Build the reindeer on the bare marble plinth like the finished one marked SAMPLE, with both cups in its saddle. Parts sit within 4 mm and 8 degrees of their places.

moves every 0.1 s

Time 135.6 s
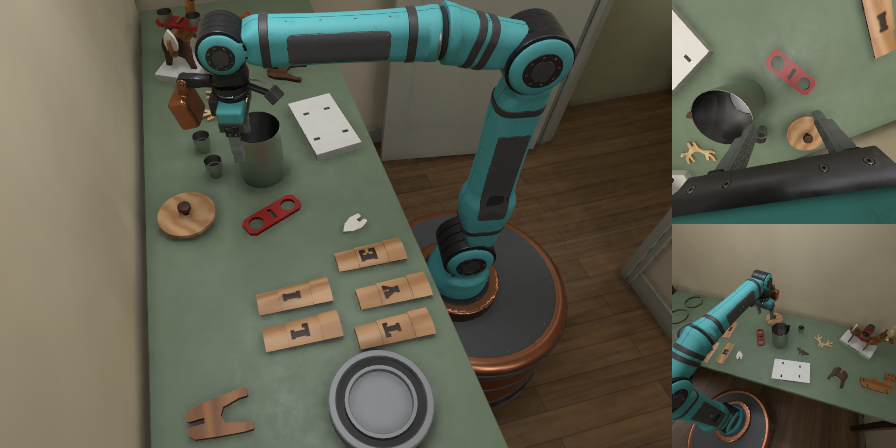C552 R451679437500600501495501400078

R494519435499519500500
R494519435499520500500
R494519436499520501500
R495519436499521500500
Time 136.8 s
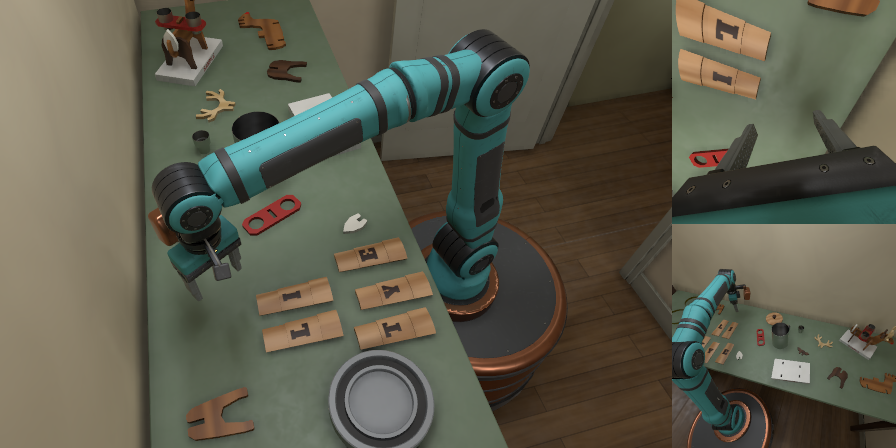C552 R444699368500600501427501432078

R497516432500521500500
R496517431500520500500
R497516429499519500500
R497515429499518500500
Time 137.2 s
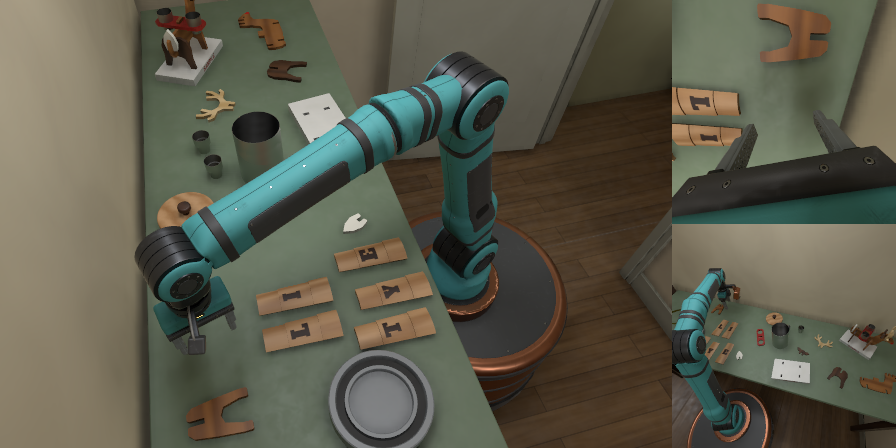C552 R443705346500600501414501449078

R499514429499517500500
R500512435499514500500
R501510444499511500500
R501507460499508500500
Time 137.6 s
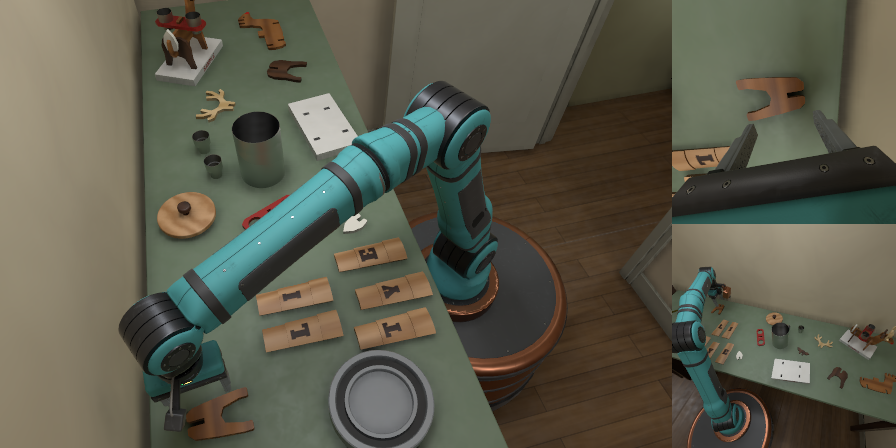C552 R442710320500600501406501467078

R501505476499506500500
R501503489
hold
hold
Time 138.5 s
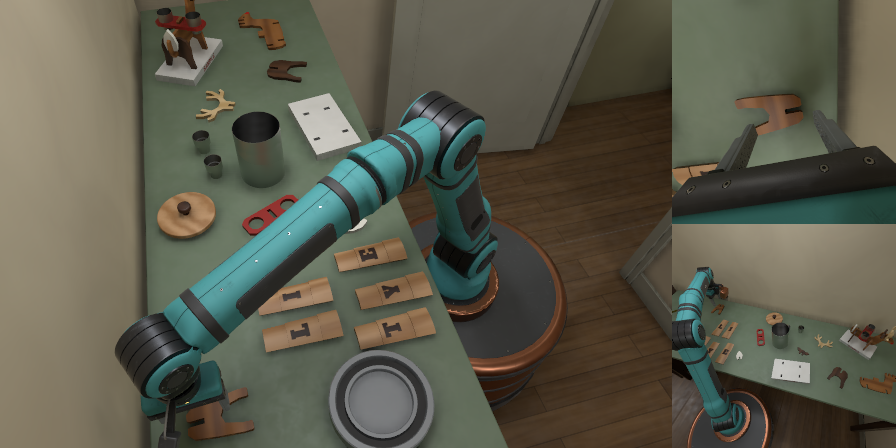C552 R442712316500600500404500471078

R500523503
R500526502
R500523502
R501518502
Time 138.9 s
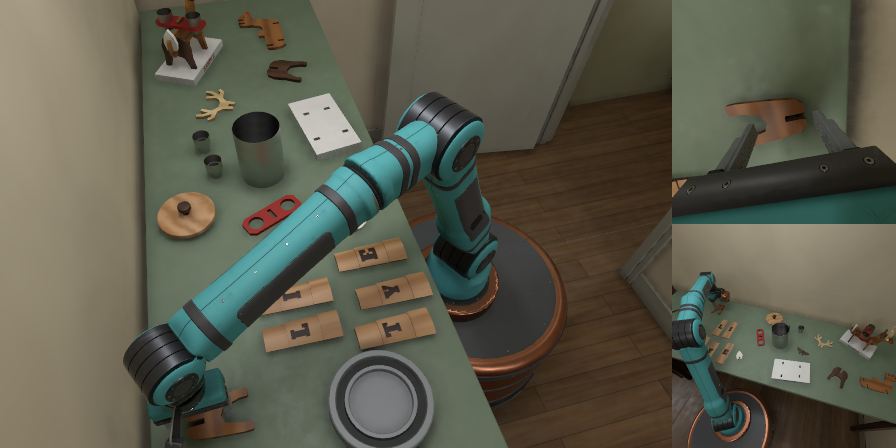C552 R442721316501600500404501472078

R501513502
R501509501
R500504500
R500501501
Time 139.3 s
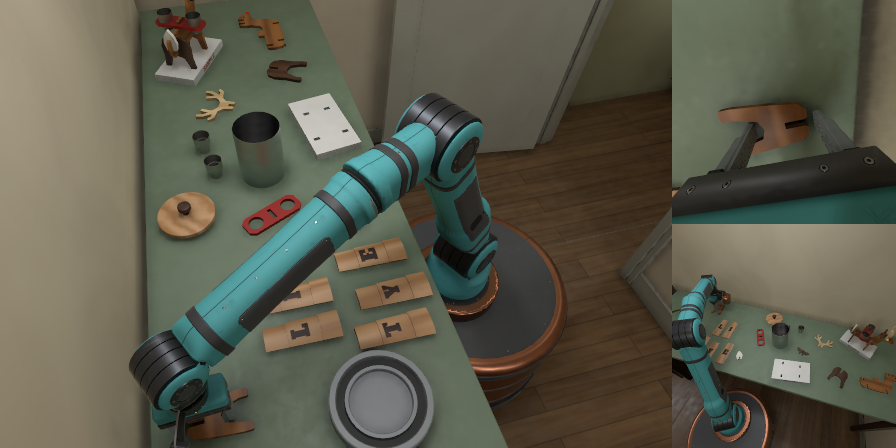C552 R442726316501600500404501472078

R500499501500500501460
R501499501500500501460
R501499501500500500460
R501499501500500500490
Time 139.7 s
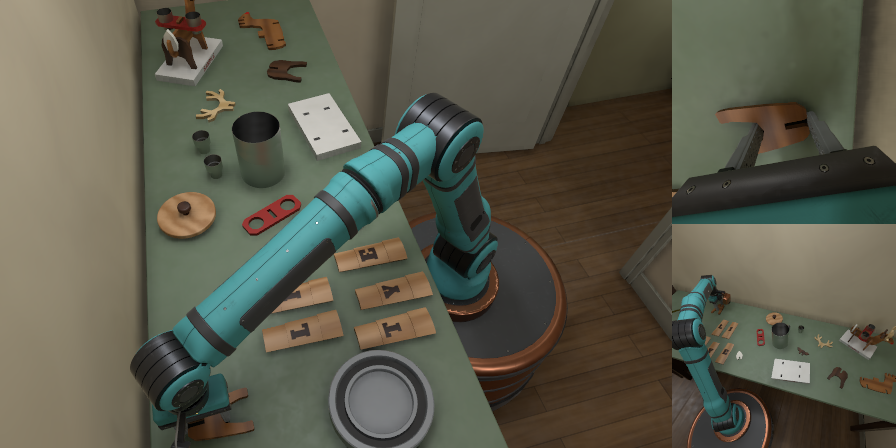C552 R442726316500600500404500472062

R500499501500501500490
R501496501500500500490
R501492501500500500500
R501485502
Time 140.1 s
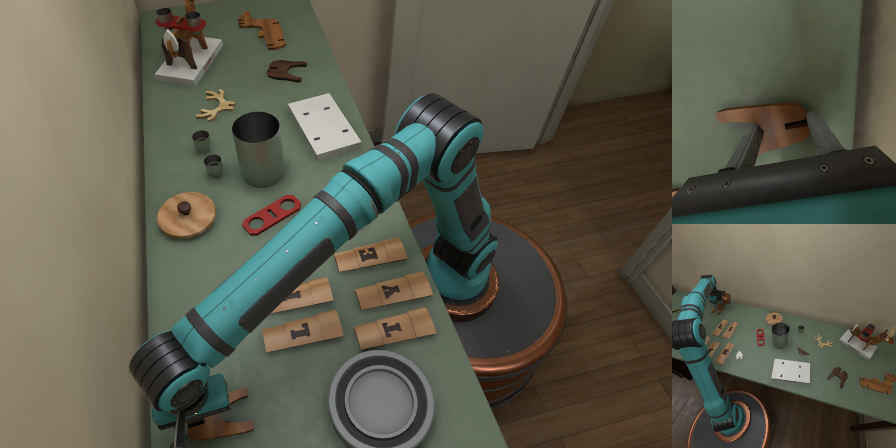C552 R442725316500600501404500472062

R500478502
R500472501
R500469501
R501474501
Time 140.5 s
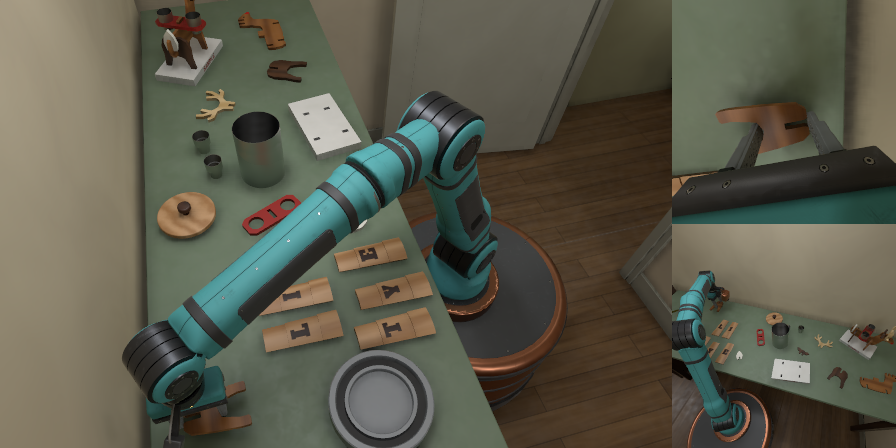C552 R442717316500600501404500472062

hold
hold
hold
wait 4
R501497502
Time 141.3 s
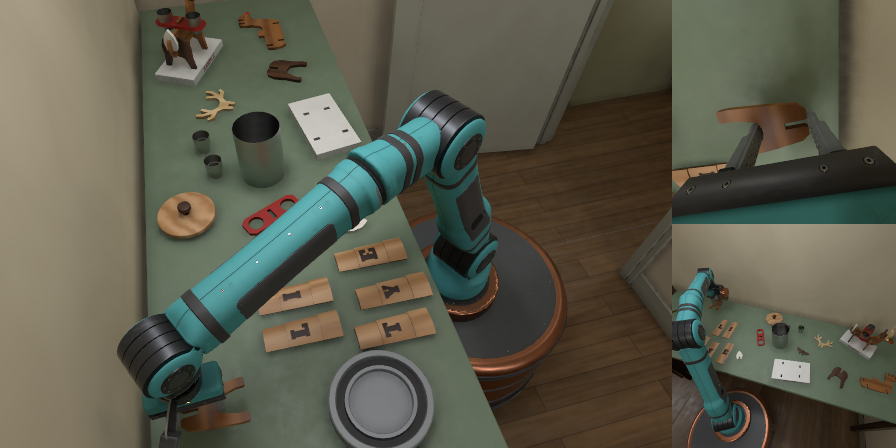C552 R442713316500600501404500472062

hold
hold
hold
R501497501
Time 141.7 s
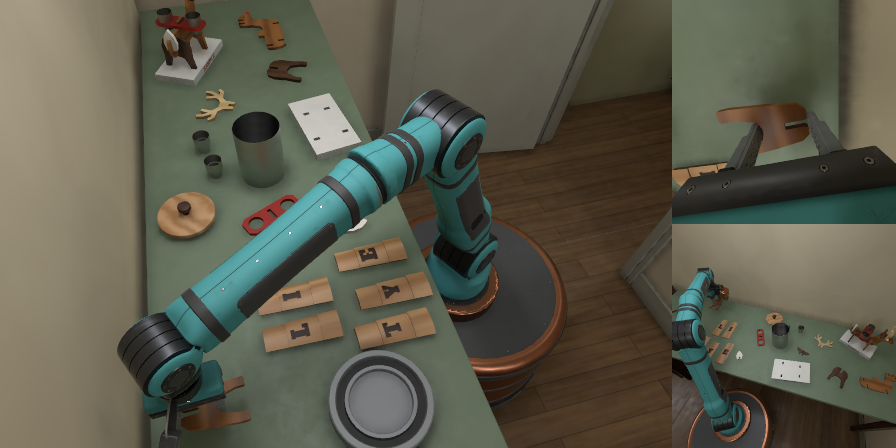C552 R442713317500600501404500472062

R501490503500498501500
R501483509500495503500
R504475525502487506500
R507473544504480508500
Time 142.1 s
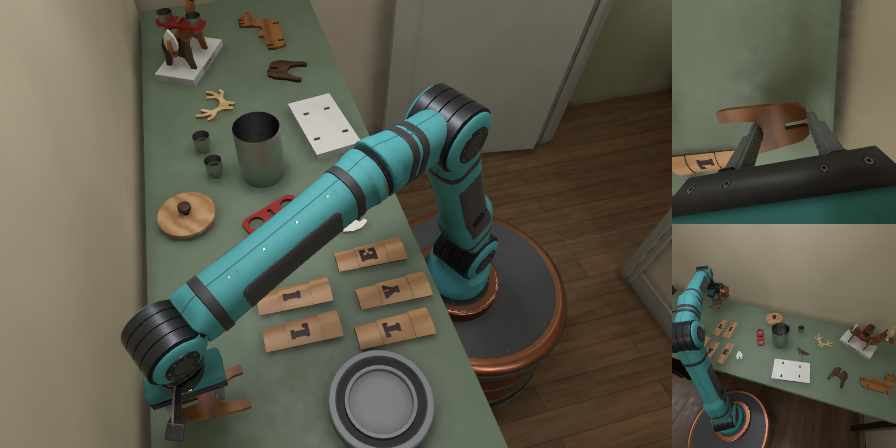C552 R442708321496600502407497463062

R511475560508473508500
R513481568511469508500
R514488569514467507500
R514491568516466506500
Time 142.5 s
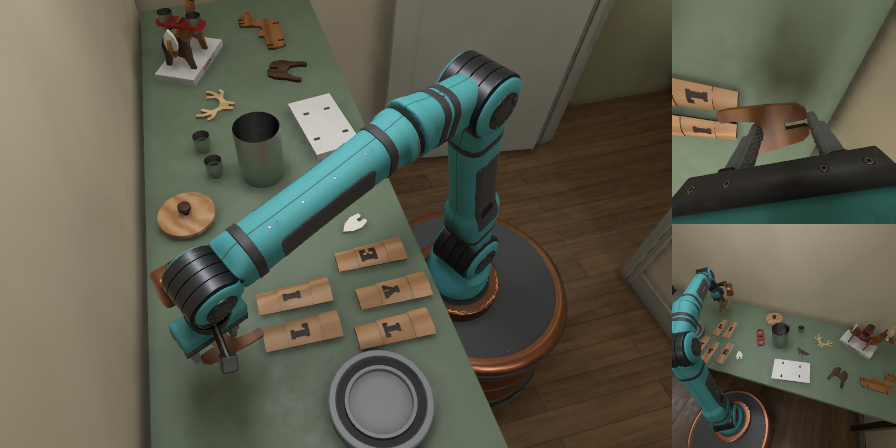C552 R447702344484598511428496431062

R514494566517465505500
R514495563518464504500
R514496560519464502500
R514496558520465501500
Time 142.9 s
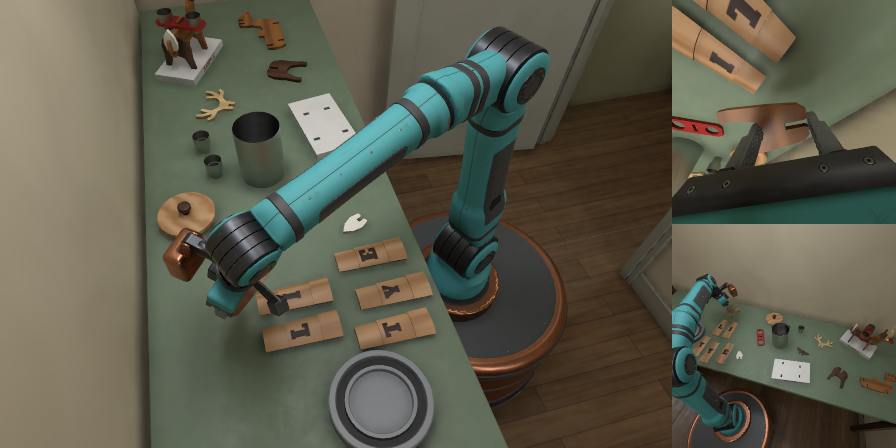C552 R451700363474594521459509409062

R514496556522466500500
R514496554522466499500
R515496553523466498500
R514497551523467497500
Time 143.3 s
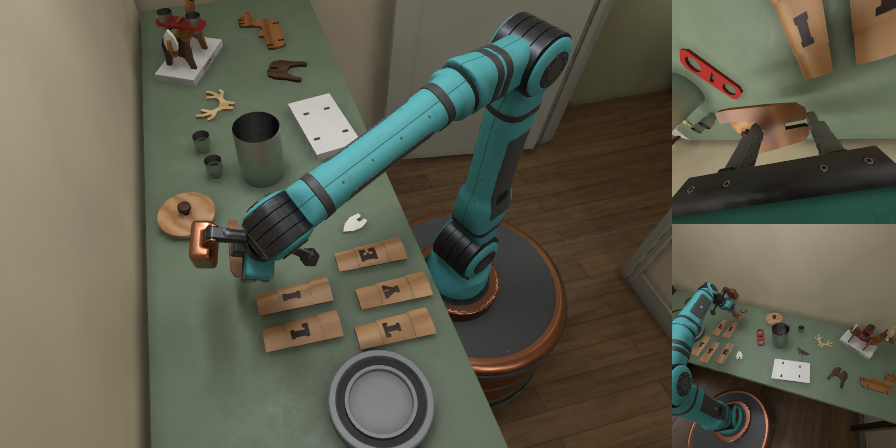C552 R457699385463587533505538408062

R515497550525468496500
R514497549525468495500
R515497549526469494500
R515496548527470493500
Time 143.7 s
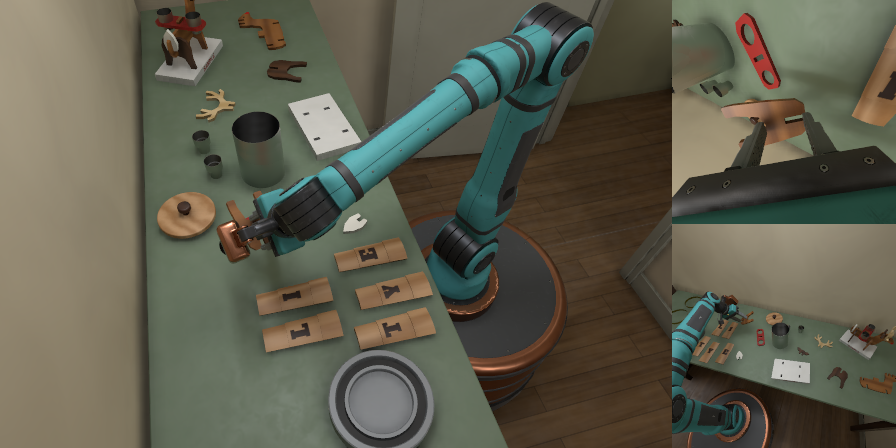C552 R461699400454579541537559428051

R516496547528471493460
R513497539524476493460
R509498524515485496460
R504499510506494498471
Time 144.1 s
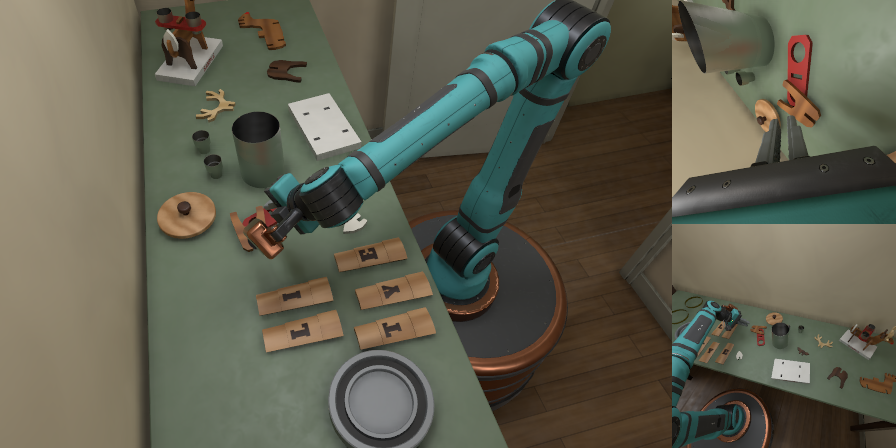C552 R466698414446569548559571463001

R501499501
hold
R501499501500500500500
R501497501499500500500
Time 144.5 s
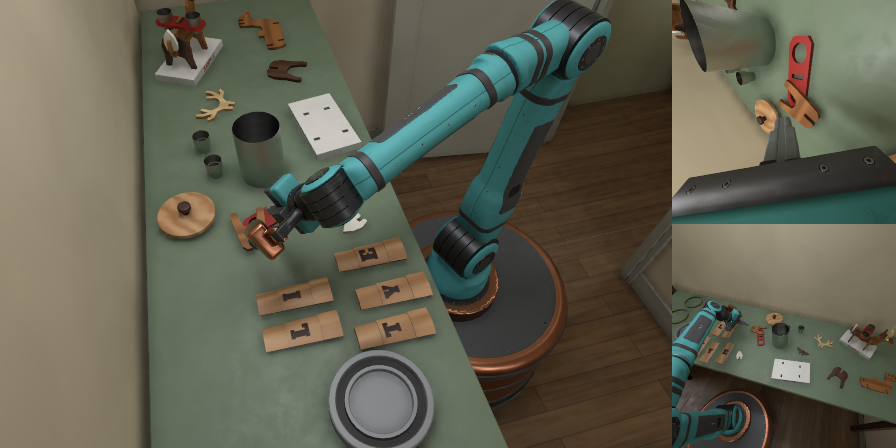C552 R466698414446569548560571464000

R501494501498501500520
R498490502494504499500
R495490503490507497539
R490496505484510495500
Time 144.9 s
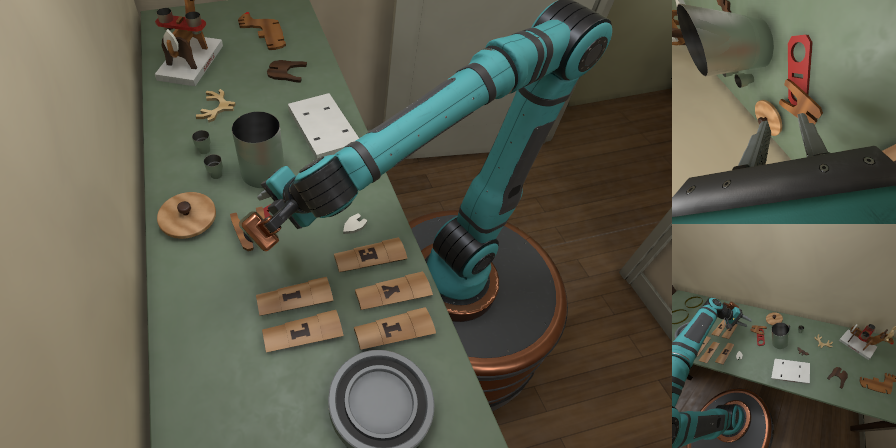C552 R464696415450574545559567455039

R487503505480513494520
R487510504476515493500
R489514501475517493520
R491516499474517493500
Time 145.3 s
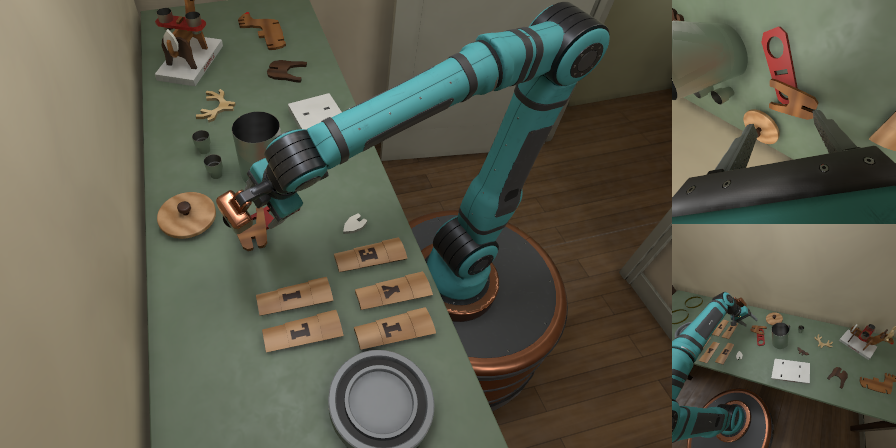C552 R460699416464589529553545428079

R492517498475517493500
R492517498475516493500
R492517498476515493500
R493516498479513494500
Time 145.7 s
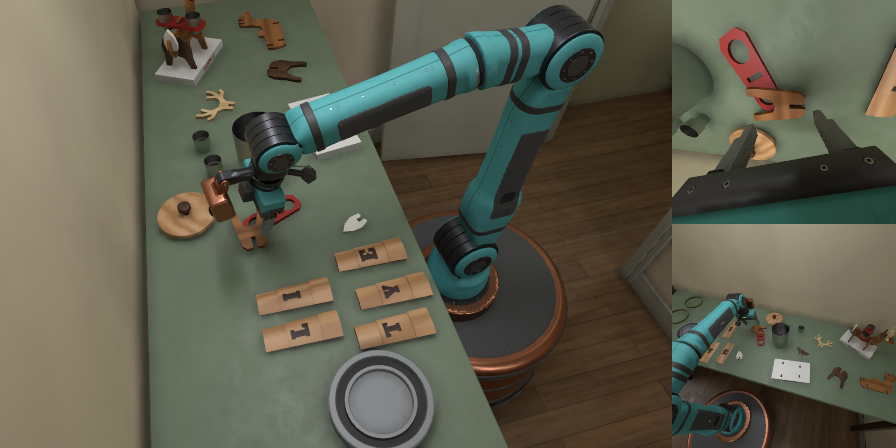C552 R457706415476597507539516409079

R492514498482511495500
R493511499487508497500
R495507500491506498500
R497503501
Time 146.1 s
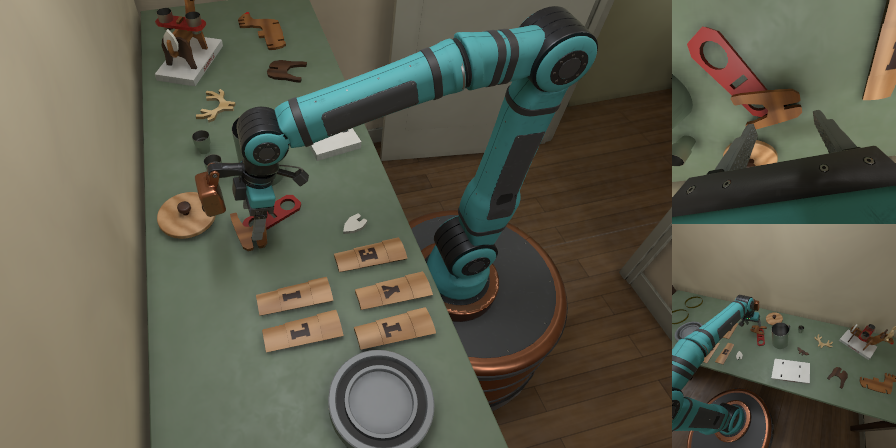C552 R454710415480598494530500405079

hold
hold
R501499500500500500500
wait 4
R501499500
hold
hold
R500509499
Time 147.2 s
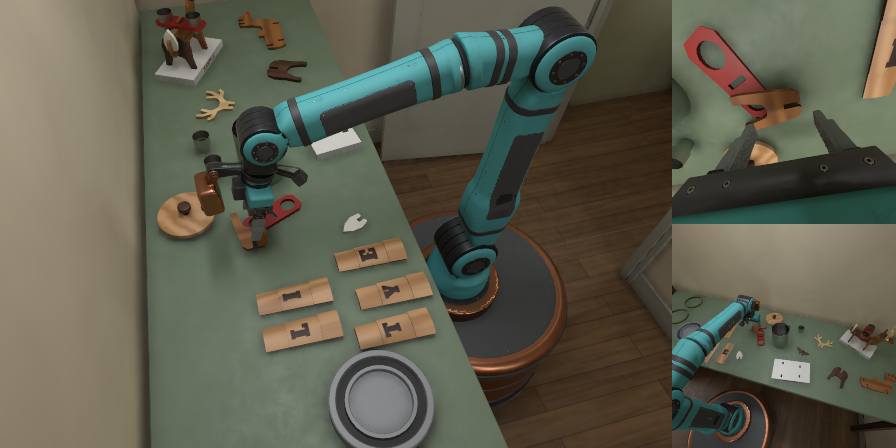C552 R454710415480598493530499405079

R499518499
R499525499501500500500
R499524499
R500520500
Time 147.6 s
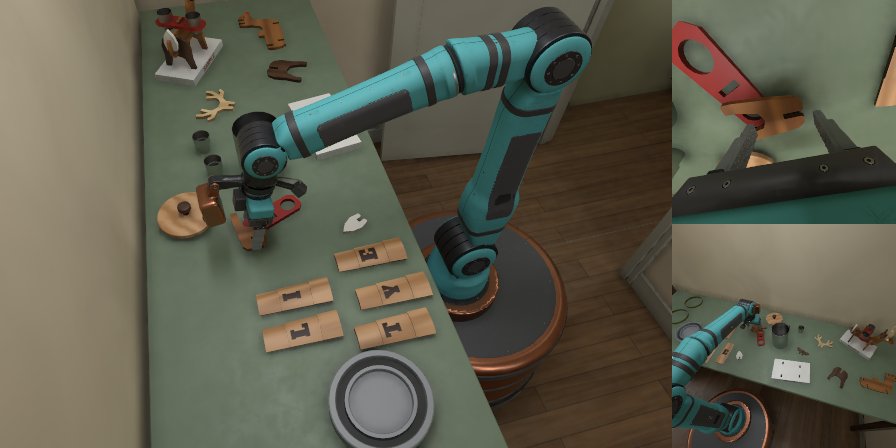C552 R453719414480598494530500405079

R500516500
R501511500
R501507500
hold
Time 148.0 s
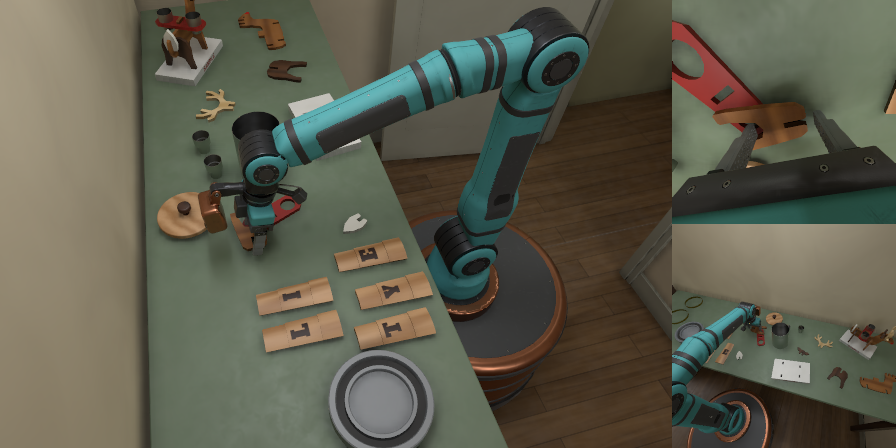C552 R453723414480598494530500405079

R501501500
hold
R501499500500500500460
R501498500500500500460
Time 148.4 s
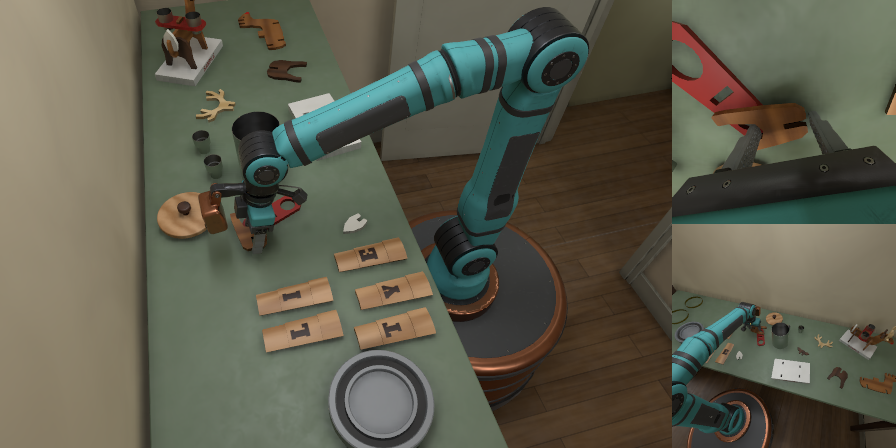C552 R453723414480598494530500405062

R501499500500500500460
R501499500500500500490
R501497501500500500490
R501493501500500500490
R501486500
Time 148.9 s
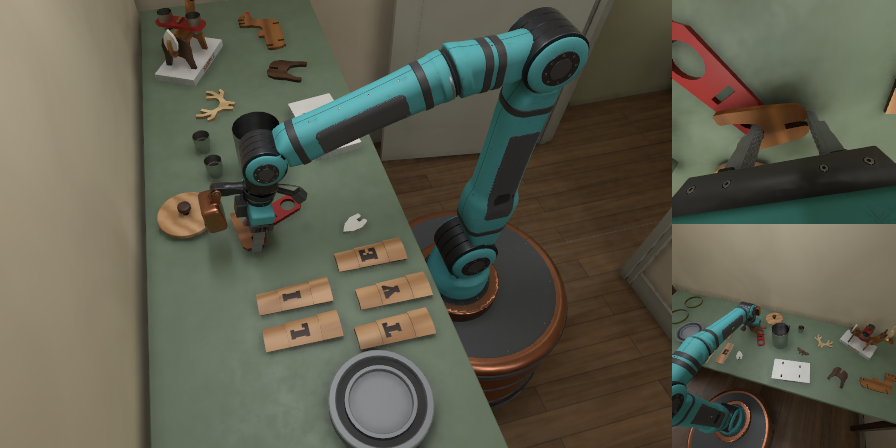C552 R453722414480598494530500405062

R501479500
R501473500
R501470500
R500474500
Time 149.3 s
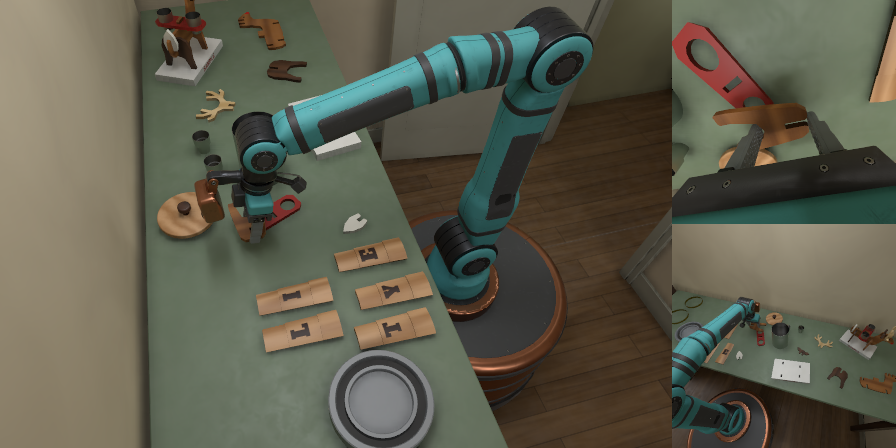C552 R453713414480598494530500405062

R500484500
hold
hold
hold
R502494501501499501500
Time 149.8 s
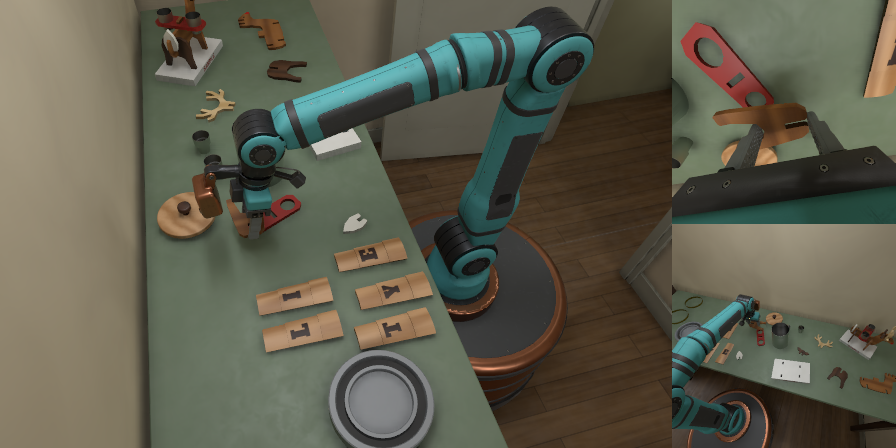C552 R453711414480598494530500405062

R505488502502497502500
R512481506505491504500
R519477511508486506500
R527475517513480507500
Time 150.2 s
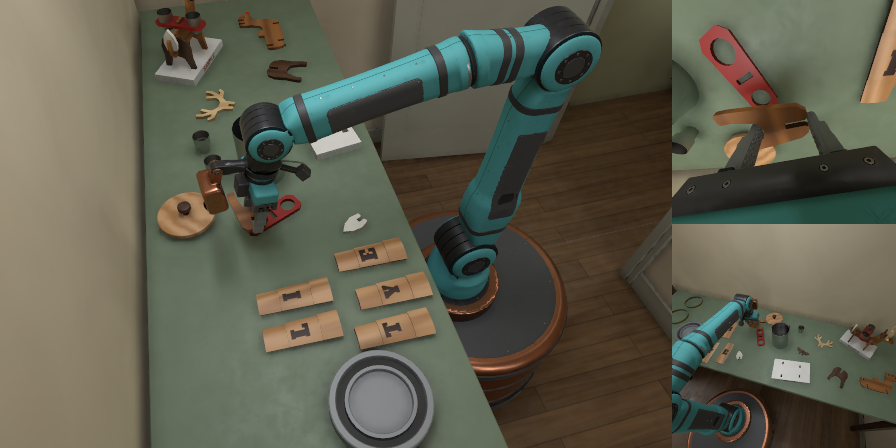C552 R455707415478597496536505407062

R533474522517476508500
R534476526520474507500
R533479529521473506500
R530482530522474504500
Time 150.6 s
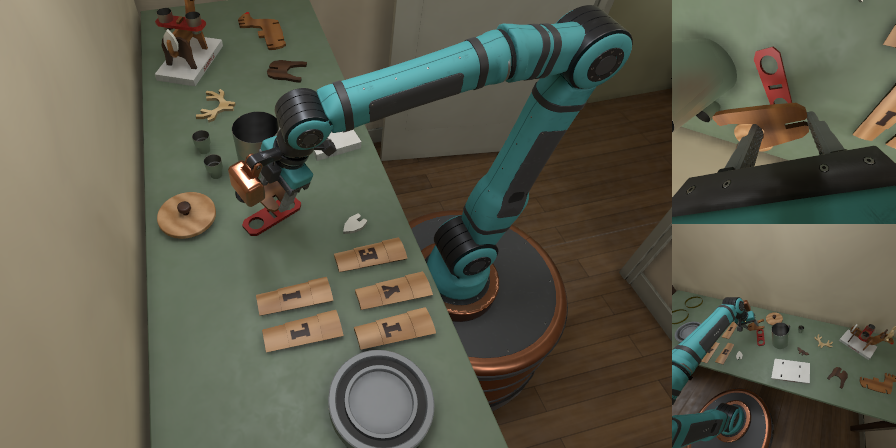C552 R466698423468594508559527424062

R529484530523474503500
R527485531524475502500
R525486532525475501500
R523488533526476499500
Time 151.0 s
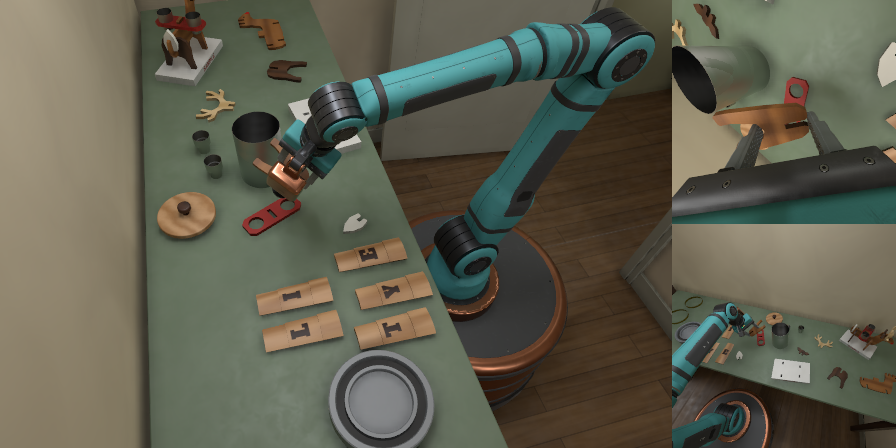C552 R477692435459588524579548462062

R522489534527477498500
R520490534528478497500
R519491535528479496500
R517492536529481494500
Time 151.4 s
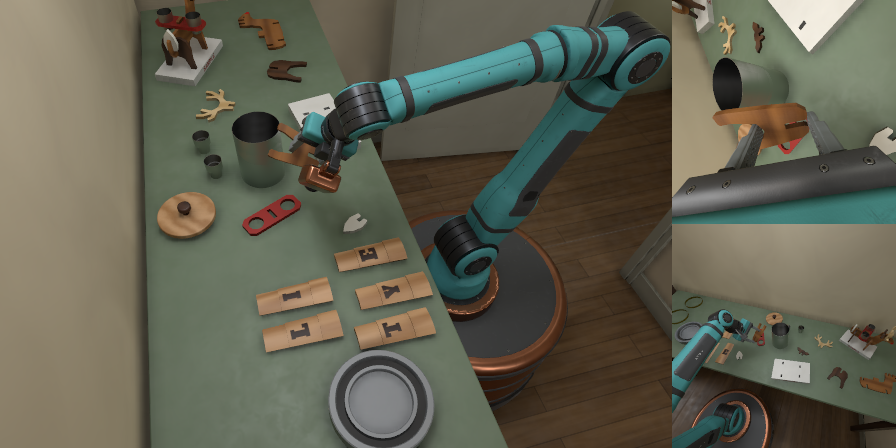C552 R484689447452578540586551503062

R516493537529482492500
R514494537529484490500
R513495537529485489500
R512496538530486487500
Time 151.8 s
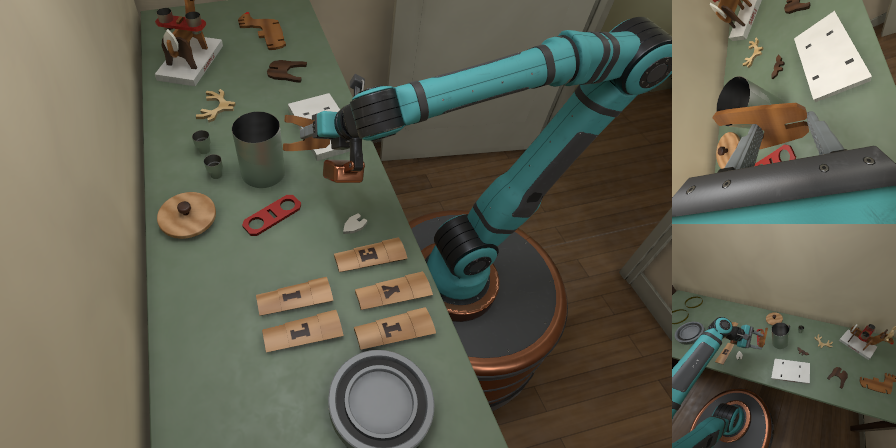C552 R489687460451567555587534537062

R511497538530488486500
R509497538530489484500
R507498538529491482500
R506499538529493480500
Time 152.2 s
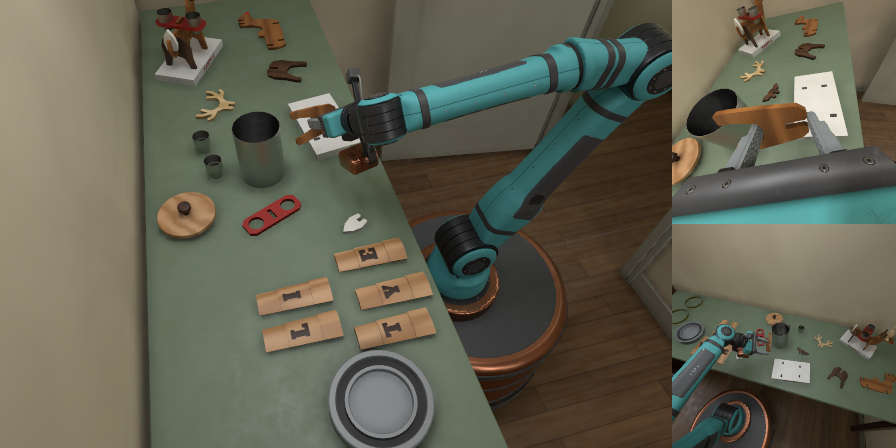C552 R493686474453553570583500556062

R505501539528494479500
R504502538527495478500
R502502539526496476500
R501503538525498475500
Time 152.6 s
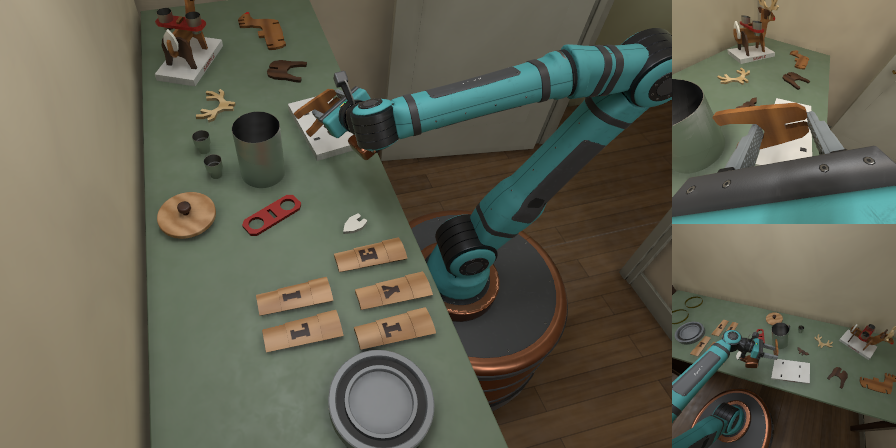C552 R494687487460540582573459555062

R500504539525499474500
R498506539524500473500
R497506539522501472500
R495507539521502471500
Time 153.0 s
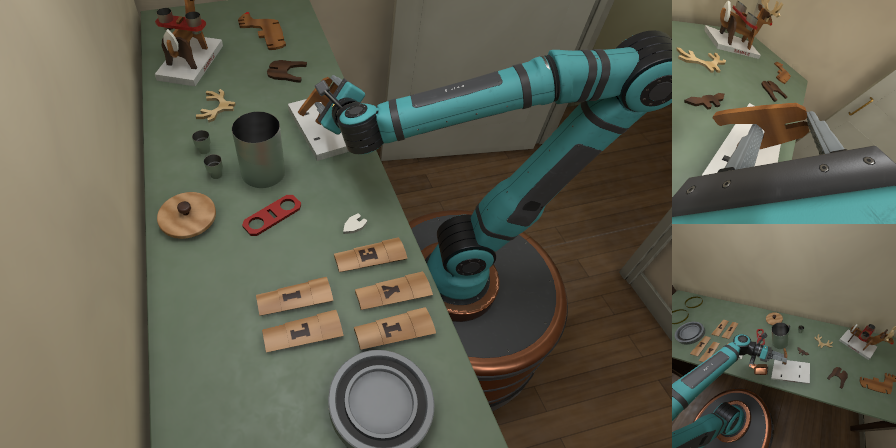C552 R494688499468527591555428541062

R493509540519502470500
R490511540518503470500
R488512539516503471500
R487513535513503474500
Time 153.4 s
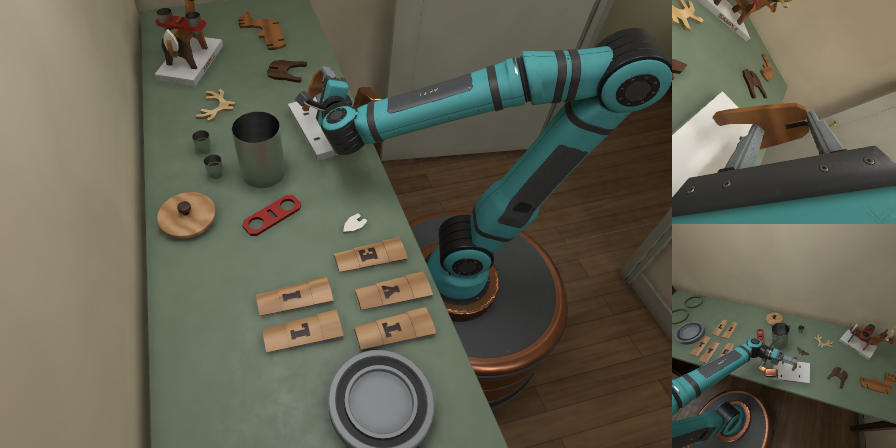C552 R491692515479514597520404519062

R488513528510502478500
R490511518507501484500
R492508509504500489500
R496504503
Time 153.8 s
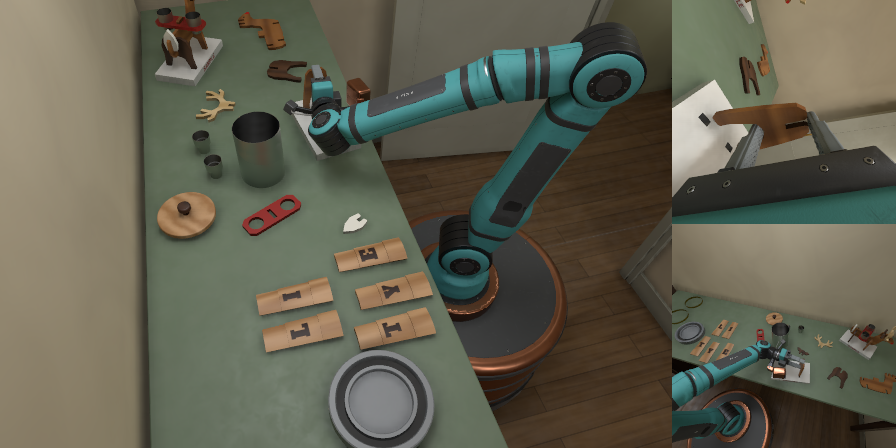C552 R487696522483509598499400509062

R498501501501500498500
hold
R501499500
hold
hold
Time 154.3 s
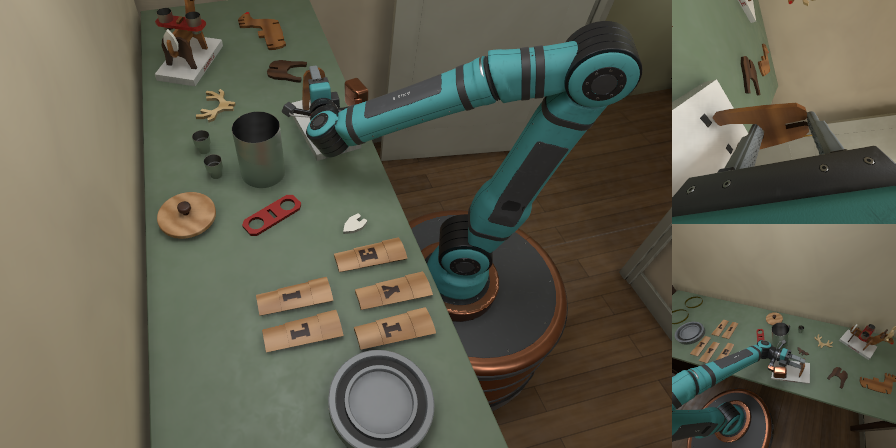C552 R486697523483508598496400508062

R501502499
R502505499
R502507499
R502507500
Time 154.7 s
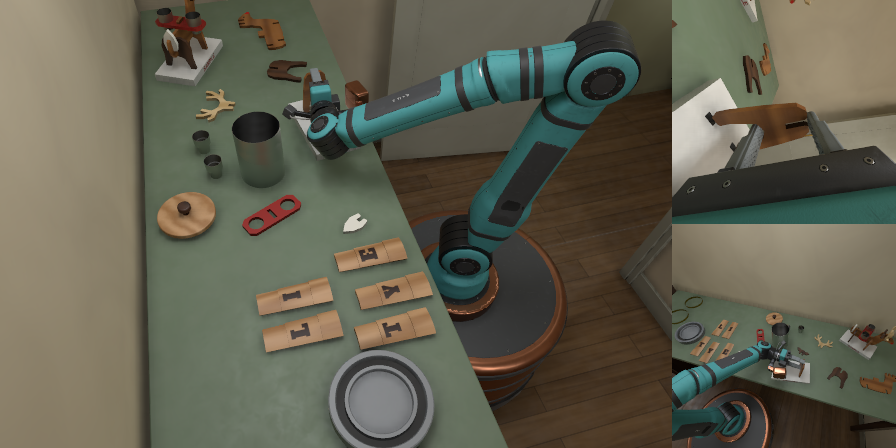C552 R486699522483508598496400508062

R501506500
R501505500
R501503500
R500502501
